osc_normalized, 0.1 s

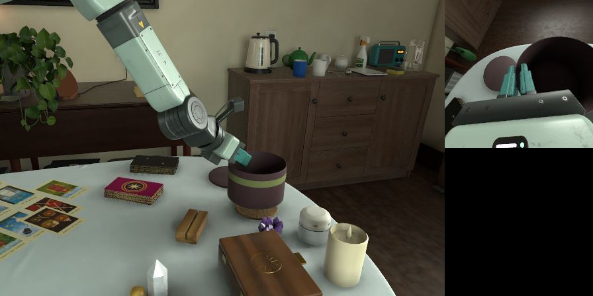R 660 210 107, 71 38 -60, 41 -91 -9, 12. Camera 371 -524 446, 29 88 -37, 95 -30 3

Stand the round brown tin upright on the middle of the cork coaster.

[0.003, 0.002, -0.026, 0.000, 0.000, 0.000, 0.99]
